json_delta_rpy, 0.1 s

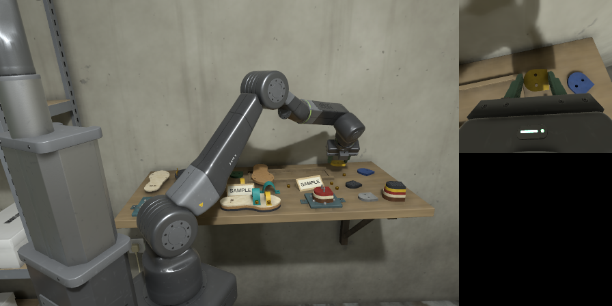R 773 -278 52, 61 23 -76, 35 -94 0, 52. Base. Camera -356 -433 461, 82 48 -32, 49 -87 -6

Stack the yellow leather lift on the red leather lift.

{"arm": {"position": {"x": -22.0, "y": 0.1, "z": 5.5}, "rotation": {"roll": -0.1, "pitch": -0.2, "yaw": 0.8}, "grip": 0.38}}
